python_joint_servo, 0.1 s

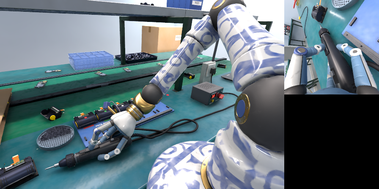R joints 50 61 46 130 44 22 31, 397 161 26, 5 83 -55, -2 -55 -83, 33, tips 0 -27 145, 19 12 149, -21 8 149. Torso joints 478. Base. Camera 41 283 399, 69 -57 -44, -63 -78 3
arm.servo_j([0.880, 1.068, 0.794, 2.262, 0.759, 0.388, 0.546])
arm.gripper.move(0.033)
arm.move_thumb(0.000, -0.027, 0.145)
arm.move_index(0.019, 0.012, 0.149)
arm.move_middle(-0.021, 0.008, 0.149)
torso.move(0.478)
base.move(0.000, 0.000, 0.000)

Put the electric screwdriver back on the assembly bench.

arm.servo_j([0.872, 1.063, 0.794, 2.264, 0.763, 0.376, 0.552])
arm.gripper.move(0.018)
arm.move_thumb(0.000, -0.005, 0.135)
arm.move_index(-0.020, -0.007, 0.120)
arm.move_middle(0.019, -0.010, 0.120)
